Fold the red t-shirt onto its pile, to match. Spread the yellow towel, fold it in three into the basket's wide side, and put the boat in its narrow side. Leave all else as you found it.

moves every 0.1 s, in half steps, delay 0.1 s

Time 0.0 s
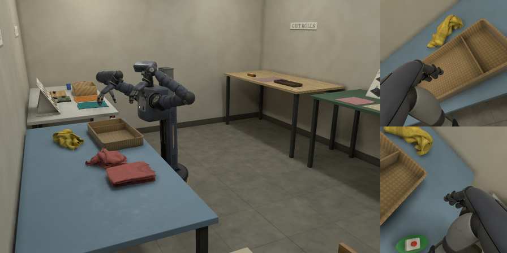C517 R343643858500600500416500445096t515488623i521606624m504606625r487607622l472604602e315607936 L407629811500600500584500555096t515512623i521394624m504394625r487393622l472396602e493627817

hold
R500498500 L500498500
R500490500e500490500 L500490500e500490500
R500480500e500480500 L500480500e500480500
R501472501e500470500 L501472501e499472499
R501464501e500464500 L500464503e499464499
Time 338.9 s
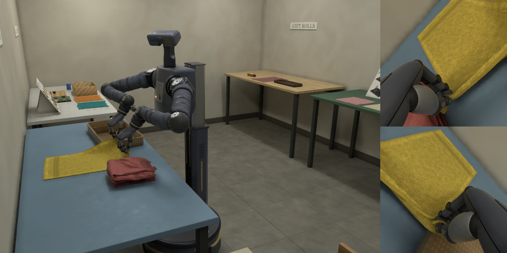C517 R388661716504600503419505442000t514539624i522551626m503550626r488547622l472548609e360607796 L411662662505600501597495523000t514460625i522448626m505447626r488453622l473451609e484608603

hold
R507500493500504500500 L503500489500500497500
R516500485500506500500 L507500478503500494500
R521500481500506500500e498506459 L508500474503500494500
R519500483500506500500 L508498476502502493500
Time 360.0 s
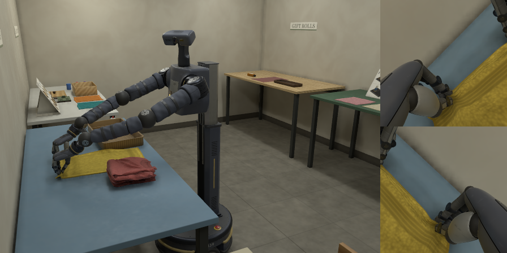C517 R315678675482597482424475440000t515538624i522551626m502549624r487547621l472549610e392613756 L332678633475597500596525510000t516462624i522448626m508451625r487453622l472451610e442617651

R487498482494498508500e547498427 L491500484498498510500
R496504493e532498455
hold
hold
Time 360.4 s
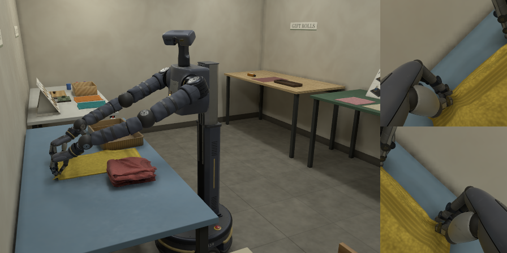C517 R314678673479596479426471440000t515538624i522551626m502549624r487547621l472549610e398614747 L331678631471596500595529510000t516462624i522448626m508451625r487453622l472451610e441617653

R499498501
hold
hold
R501498499
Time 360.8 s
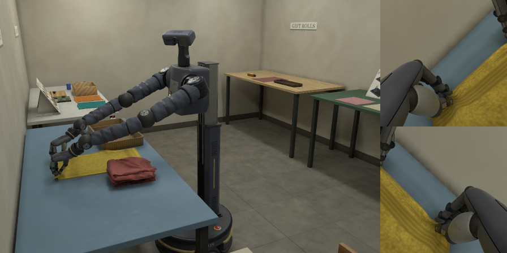C517 R313677673479595479426470440000t515538624i522551626m502549624r487547621l472549610e398613747 L330678631471596499595529510000t516462624i522448626m508451625r487453622l472451610e441617653

R500498500
hold
hold
hold
R500476494e470490535 L506490503
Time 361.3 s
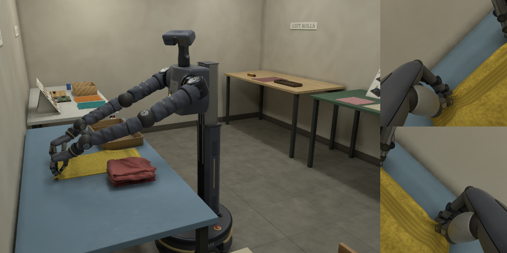C517 R313677673479596479426471440000t515538624i522551626m502549624r487547621l472549610e398613747 L330678631471596499595529510000t516462624i522448626m508451625r487453622l472451610e441617653

R511474501501500499500e444482572 L511480506500498497500
R521488514504502496500e450480570 L517476506
R522488512 L517474509500500497500
R522470510502502496500 L522468510500500494500
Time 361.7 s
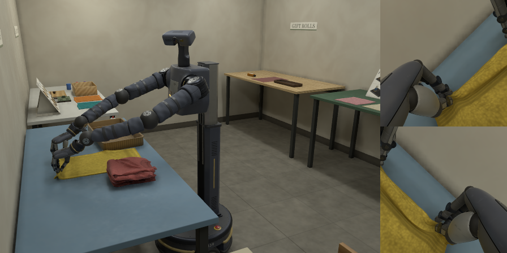C517 R316673674480596481425473440000t515538624i522551626m502549624r487547621l472549610e388609760 L333673632473596499596527511000t516462624i522448626m508451625r487453622l472451610e447616643

R528458510503502494500 L526458511500500494500
R536452513503500494500 L535454514500500494500
R545452516503500494500 L542452519499500493500
R546454518506500495500 L544452519499498493500
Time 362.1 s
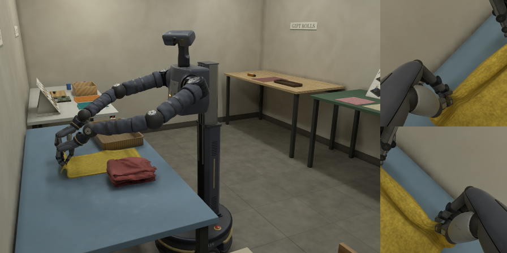C517 R324663677483597484423477440000t515538624i522551626m502549624r487547621l472549610e382603771 L341663635477597498597523511000t516462624i522448626m508451625r487453622l472451610e455613634

R546454518506500495500 L546456521499500493500
R549464518 L549464521499500496500
R550472519e488478535 L550472522
R551476521501500499500 L551478524499500499500
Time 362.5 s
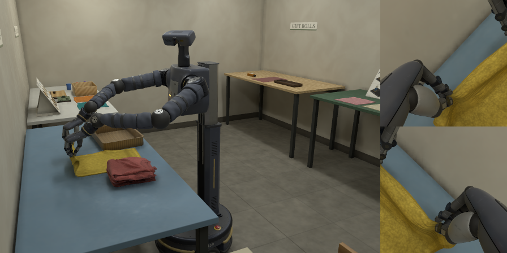C517 R335655681485598486423480440000t515538624i522551626m502549624r487547621l472549610e379597780 L351655640480598497597520512000t516462624i522448626m508451625r487453622l472451610e463610626

R553478522 L553480522497500500500
R554494521499502501500 L551494521
R551510521498502504500 L549508521497500503500
R549518521498500504500e499510525 L549516521497500506500
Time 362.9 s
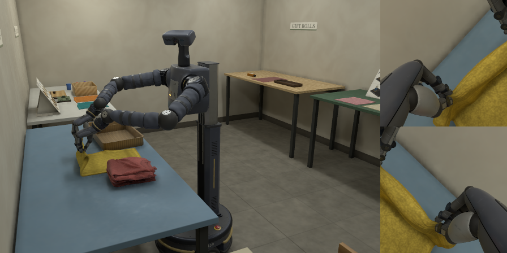C517 R346654686483598486422478441000t515538624i522551626m502549624r487547621l472549610e378597787 L363654645479598494597522511000t516462624i522448626m508451625r487453622l472451610e472611622

R549520521497500506500e500514524 L550518522497500506500
R550526519495500507500e502522520 L549526521495500507500
R549536518495502507500 L549538521497498508500
R547544519495502507500 L547544519497498508500e543524496
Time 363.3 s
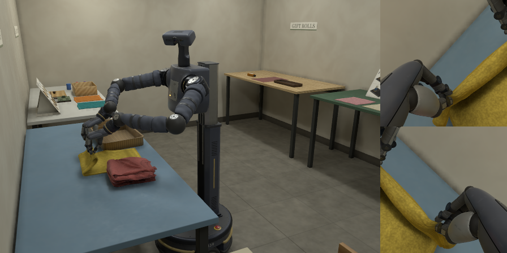C517 R357659690478596483423472442000t515538624i522551626m502549624r487547621l472549610e379602792 L373660649473596491595528511000t516462624i522448626m508451625r487453622l472451610e482617619

R546546518495500507500 L544544519497500508500
R540544518495500507500 L540544518497500508500
R536544516497500506500 L536544516498500507500
R533544513497500506500 L532542514498500507500
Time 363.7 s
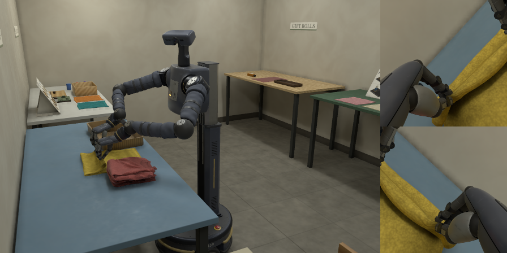C517 R365669694473594480425467443000t515538624i522551626m502549624r487547621l472549610e381611795 L382669653467594489594534511000t516462624i522448626m508451625r487453622l472451610e491622620

R531542513495500507500e511532503 L531542513498500507500
R521526508 L521528508
R508508503
Rt505538479
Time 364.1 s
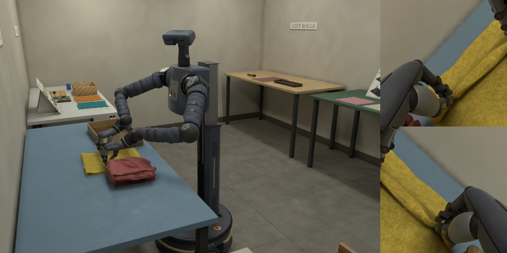C517 R370675695470593478426463444000t515538624i522551626m502549624r487547621l472549610e383615795 L386675654464593489592537511000t516462624i522448626m508451625r487453622l472451610e495626621

hold
hold
hold
Rt505534482i497478489m503493496r500502501l500502500 Lt503465482i497522490m497509495r500498500l500498500
Rt502515493i499495497m502504499r499512502l497510501 Lt501484493i498505497m497496499r499488501l498491501
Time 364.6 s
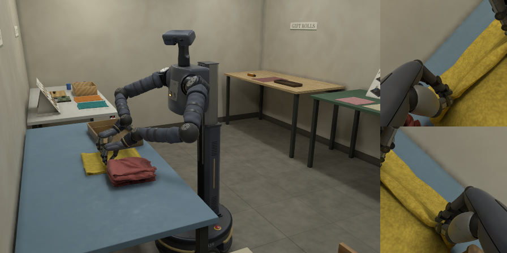C517 R370675695471593478426463444000t515538624i522552626m502549624r487547622l472549610e383615795 L386675654465593489592537511000t516462624i522448626m507451625r487453622l472451610e495626621

Rt500489500i500517501m501520501r499523501l499524501 Lt499509499i499485500m499479501r499478502l498478501
Rt500477501i499523499m501527501r500523500l500526500 Lt499521500i500478500m500477501r499473500l501472499
Rt500474501i499524498m501524500 Lt500526501i500476499m500481500r501480499
Rt500483501i499514499m501512500r501509499l502509498 Lt500518501i500484499m499487500l503491499
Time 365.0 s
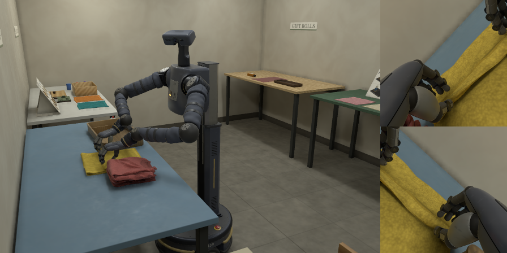C517 R370675695471593478426463444037t515521625i521572626m504575625r487571622l471575610e383615795 L386675654465593489592537511034t515478624i521428626m505429626r486426622l472424610e495626621

Rt500495500i500505500m500503500r501506499l501504499 Lt500506500i500495499m499493500l501496500
hold
Ri500499500m500499500r500503500
Rt500501500m500499500 Lt500499500
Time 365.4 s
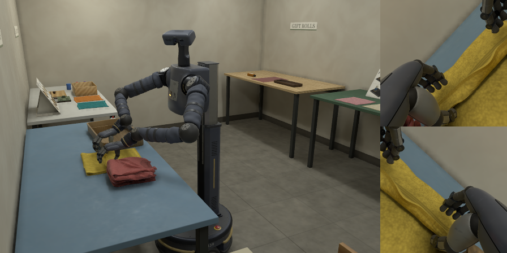C517 R370675695471593478426463444046t515516625i521577626m504578625r488577622l472579609e383615795 L386675654465593489592537511046t515484624i521423625m504423626r487422622l473420610e495626621

hold
hold
hold
hold
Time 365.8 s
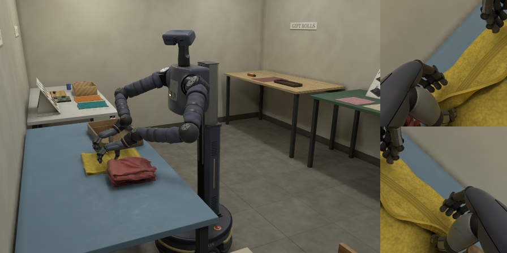C517 R370675695471593478426463444045t515517625i521577625m504577625r487577622l472579609e383615795 L386675654465593489592537511046t515483624i521423625m504423626r487422622l473420610e495626621

hold
hold
hold
hold
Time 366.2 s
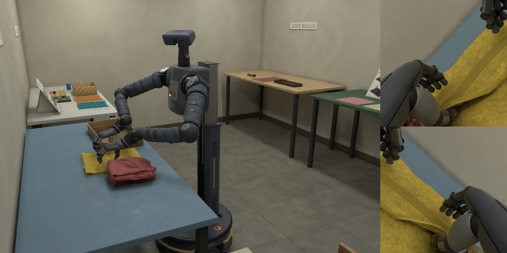C517 R370675695471593478426463444045t515517625i521577625m504577625r487577622l472579609e383615795 L386675654465593489592537511046t515483624i521423625m504423626r487422622l473420610e495626621

R511496503501502499500 L511496506499500499500
R524492508504502496500 L524492511500500497500
R531490510503500494500 L531492513500500494500
R532490511503500494500t500501500r500497500l500497500 L532490514502500493500t500499500m500501500r500503500l500502500
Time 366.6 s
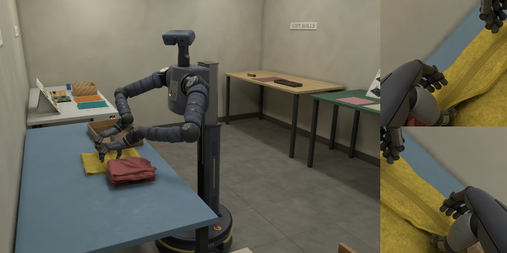C517 R374673697473594480424466444045t515517625i521577625m504577625r487577622l472579609e382615796 L391674656467594489593535511046t515483624i521423625m504423626r487422622l473420610e497625620

R545488513509498489500t500506499i500497500m500499500r500494500l500495500 L540486520504502486500t500494500i500503500m500502500r500506500l500506500
R554484515512496484500t500502500m500498500r500498500l500498500e492478497 L550484522505504479500t500497500m500503500r500502500l500501500
R559482517514494482500t500508499i500496500r500496500l500497500 L555482525507504478500t500491499i500505499m500503499r500504500l500505500e508466482
R560484518515494481500t499500500i500499500m500498500r500501500l500501500 L557484527507506478500t500501500i500501500m500502500r500499500l500499500
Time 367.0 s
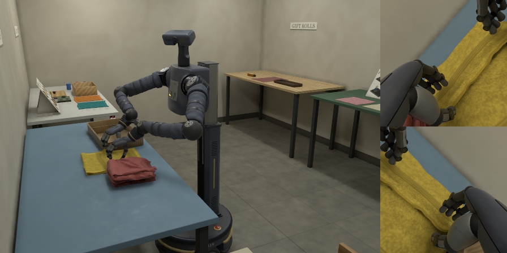C517 R385671700483598487423478440039t515521624i521574625m504575625r487574622l472575609e381611795 L401671661479597493597522510038t515479624i521426625m504425625r487426622l473424610e499620617

R559494520512496484500t500505500i500497500 L555494525505504479500t500501500
R556502523511496488500t500498500i501500500m499500500r500501500l500501500 L554504524505504485500t500502500r500499500l500499500
R556510523510496491500i501500500m500499500e502506493 L553508522505504487500t500501500i500501500m500501500
R554510521509498489500t500498500i501500500m500498500r500499500l500499500e502504490 L553510522504502486500i500499500r500501500l500501500
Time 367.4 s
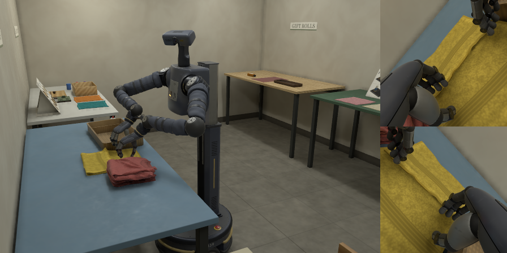C517 R398671705493600495423492436037t515522624i521573625m504574625r487574622l472576609e381612794 L414671667491600497599509507038t515479624i521426625m504426625r487426622l473424610e503617616

R554510521509498489500i500499500e503508492 L553512522504502486500t500496500i500502500m500502500
R550508522508498490500e503508492 L550510522505502487500t500501500i500499500m500501500
R532506514i499500500e502506496 L531504513503502492500t500494499i500504499m500502499
Re501504499 L510502505t500501500i500501500m501500500
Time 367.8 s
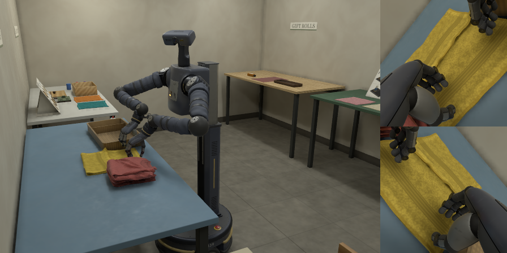C517 R409672710500600499424499435036t515521624i521572625m504572625r487573622l472575609e382613793 L424673671499600499600501506035t515478624i521427625m504428625r487427622l473425610e506616615

R500500500501500499500
Lt500503501
hold
R500502500 L500502500m499500500
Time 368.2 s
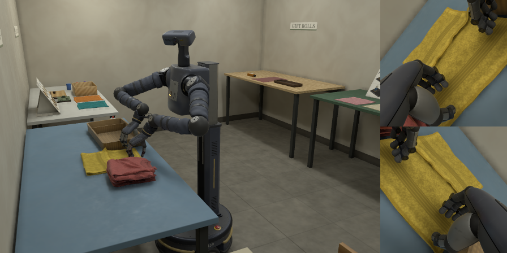C517 R409672710500600500424500435036t515521624i521572625m504572625r487573622l472575609e382613793 L424673671500600500600500506036t515479624i521428625m505428625r487427622l473425610e506616615

R506518503498498504500 L504516499501500504500
R510534505497498506500 L507530499501500507500
R507530502 L506528500
R503520500499500501500 L503518500
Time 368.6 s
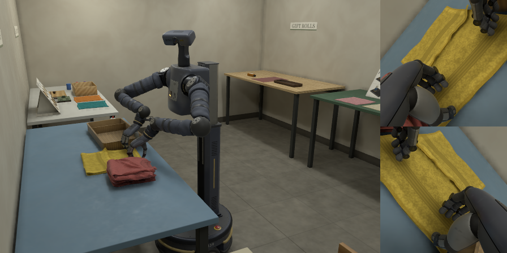C517 R410678710498600499424497435036t515521624i521572625m504572625r487573622l472575609e383617793 L425678671497600500600503506036t515479624i521428625m504428625r487427622l473425610e509617616

R500514500 L500514500
R500514500 L500514500
hold
hold
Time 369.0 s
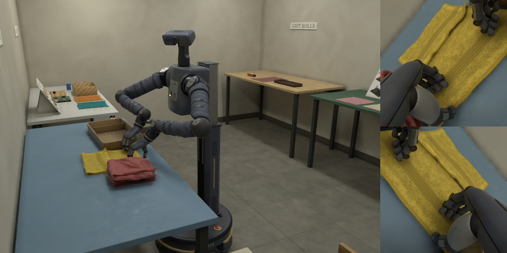C517 R410680710497600498425497434036t515521624i521572625m504572625r487573622l472575609e384618793 L425680671497600500600503506036t515479624i521428625m504428625r487427622l473425610e509618616

R499504501
Rt501504500i500495500m500495500r500494500l500495500 Lt500495500i500504500m500505500r500506500l500503500
hold
Ri500495500m500495500r500494500l500495500 Li500504500m500505500r500506500l500503500
Rt500504500i500495500m500495500r500494500l500495500 Lt500495500i500505500m500505500r500506500l500504500
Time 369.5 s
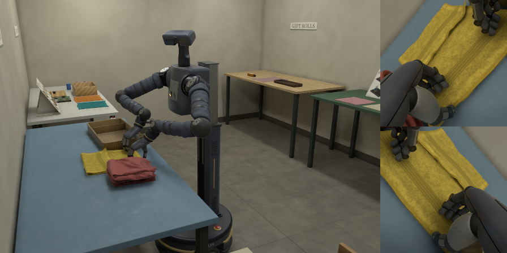C517 R410680710497600498425497434030t515524624i521568625m504568625r487568622l472571609e384618793 L425680671497600500600503506029t515475624i521431625m504432625r487432622l473427610e509618616

Ri500495500m500495500r500494500l500495500 Lt500496500m500505500r500506500
Rt500504500i500495500m500495500r500494500l501495500 Lt500496500i500505500m500505500r500506500l500505500
Rt500504500i500494500m500495500r500494500l501494500 Lt500495500i500505500m500506500r500506500l500505500
Rt500504500i500494500m500495500r500494500l500495500 Li500505500m500506500r500506500l500506500
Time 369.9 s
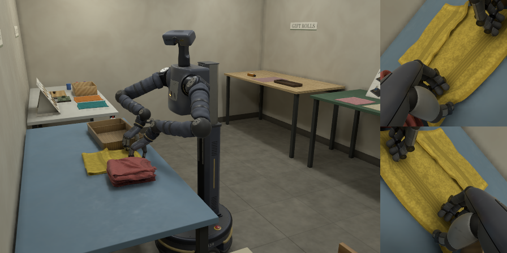C517 R410680710497600498425497434022t515527624i521563626m504563625r487561622l472565609e384618793 L425680671497600500600503506020t515471624i521436625m504437626r487439622l472432610e509618616

Rt500504500i500494500m500495500r500494500l500495500 Lt500495500i500505500m500506500r500506500l500506499
Rt500505500i500493500m500495500r500494500l500495500 Lt500495500i500505500m500506500r500506500l500506499
Rt500505500i500493500m500494500r500494500l500495500 Lt500495500i500506500m500506500r500506500l500506500
Rt500505500i500492499m500494500r500494500l500495500 Lt500494500i500506500m500507500r500506499
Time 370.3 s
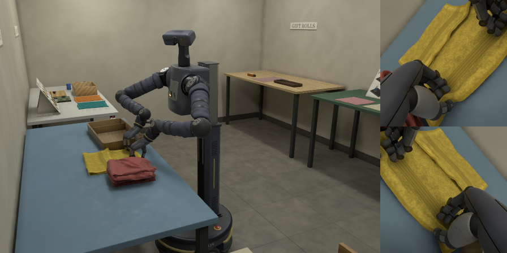C517 R410680710497600498425497434012t515531624i521557626m504558626r487554622l472559609e384618793 L425680671497600500600503506009t515466625i521441626m504443626r487446622l472439609e509618616

Rt500505500i500492499m500494500r500494499l500495500 Lt500494499i500507499m500507499r500506499l500505500
R500504503t500506500i500492498m500494499l500495500 Lt500493499i500507499m500507499l500506500
Rt500506500m500494499l500494500 Lt500497499i500508499m501507499l500506500
Ri499497499m500494499 Lm501503498l500505500
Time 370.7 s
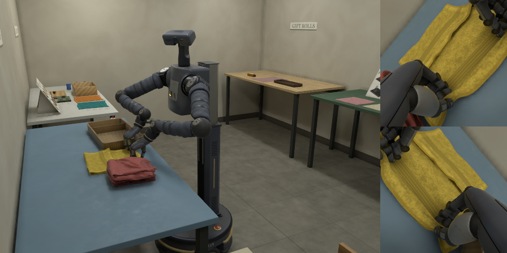C517 R410680710497600498425497434003t515534625i522553626m504552626r487547621l472552609e384618793 L425680671496600500600504506004t515465625i522445626m503448627r487452621l472446609e509618616

Rt502518494i498489495m500495497 Lt500488496i499507497m501506497l501504500
Rt504532486i497480491m501490495 Lt502472490i498513494m501509495
Rt506542477i497473487m502487492 Lt504459480i497520490m501513493
Ri497474487m502487493 Lt505457478i498523489m501514493
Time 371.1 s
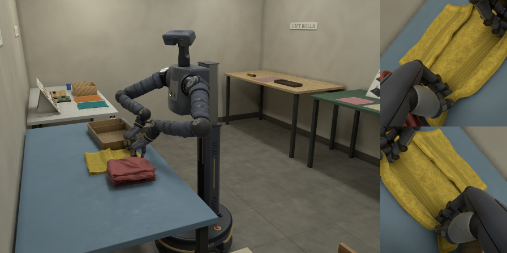C517 R410680710497600498425497434000t515536625i522553626m503551626r487547621l472549609e384619793 L425680671497600500600503506001t515464625i521447626m504449627r487453621l473450610e509618616

Rt506540478 Lm501514492
Ri496474487 Li497523489
hold
Lt506459477i498525488m503515492
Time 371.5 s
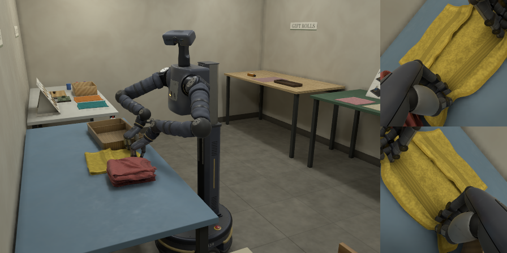C517 R410680710497600498425497434000t515537625i522552626m502550626r487547621l472549609e384619793 L425680671497600500600503505000t515462625i521446626m502449627r487453621l473451609e509618616

L500504497
R490490504501502499500 L490492498500500497500
R473468506504502496500e487466512 L474470502499500493500
R462454502505500493500e484454515 L463456501499500493500
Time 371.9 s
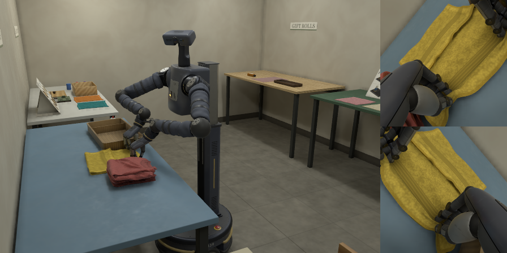C517 R408677710499600499424498435000t515537625i522553626m502549625r487547621l472549609e383616794 L423677671499600500600501505000t515462625i522446626m503449627r487453621l473451609e505618616

R465456497503500492500e485458513 L465456497502500493500
R471462494503500492500 L471460491502500493500
R471462491503500494500 L472462490502500493500
R469464490503500494500 L471464489503500494500
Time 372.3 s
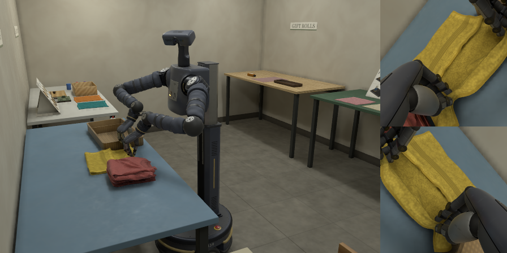C517 R401668709504600502424504435000t515537625i522553626m502549625r487547621l472549609e380608797 L416668670504600501600496505000t515462625i522446626m503449627r487453621l473451609e498616616

R464466487502500493500 L468466486503500494500
R462466485502500493500 L464466484502500493500e468478497
R462466485502500493500 L463466483502500493500
R461470484502500493500 L463472483505500493500
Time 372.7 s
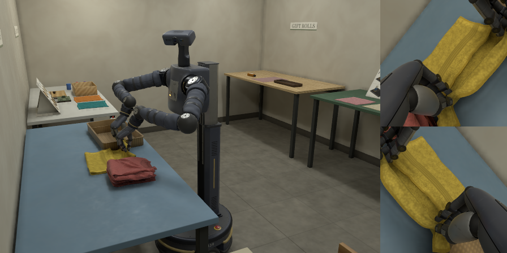C517 R393660706510599503424509435000t515537625i522553626m502549625r487547621l472549609e379602797 L408660667509600504599491505000t515462625i522447626m503449627r487453621l473451609e491611615

R460478482503500492500 L463478483505500493500
R460484482503500492500 L463484483503500492500
R458486481503500492500e496480490 L461486481505500490500
R458494484503500492500 L461492481505500490500
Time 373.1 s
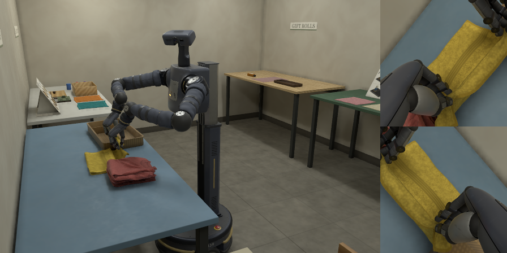C517 R384656702516599505425516436000t515537624i522553626m502549626r487547621l472549609e378598795 L400656663515599507599484505000t515462625i522447626m503449627r487453621l473451609e484610616

R460506482505500490500 L463506483503500492500
R461516484503502489500 L463516483502498490500
R461520484503502489500 L463518483503498489500
R462524485505500490500 L464522484505500490500
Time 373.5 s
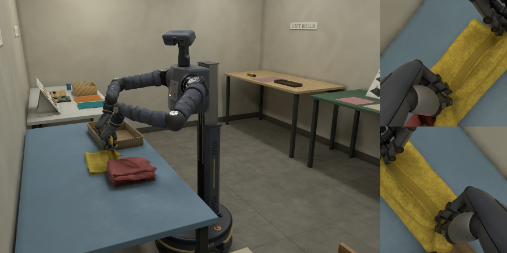C517 R376658699524597508426524437000t515537624i522553626m502549626r487547621l472549609e378599792 L392658660523597511597476505000t515462625i522447626m503449627r487453621l473451609e476611619

R465530486503500492500 L467530484503500492500
R468536486503500492500 L470534484502498490500
R467538487505502493500 L470536484502498490500
R468538489505502493500 L471534486502500493500
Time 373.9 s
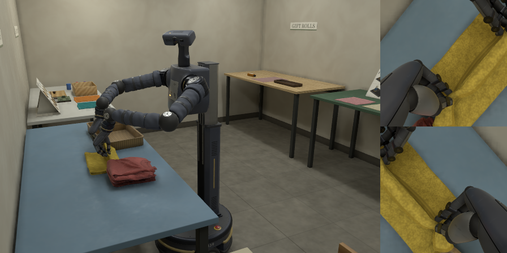C517 R369665695531595511428531438000t515537624i522553626m502549626r487547621l472549609e379602786 L385665656530594513595469505000t515462625i522447626m503449627r487453621l473451609e469613624

R471536489503500494500 L474534489502500496500
R475536490502500496500 L476532489502500496500
R476534489503500497500 L476532489500500494500
R480526493503500497500 L482524492
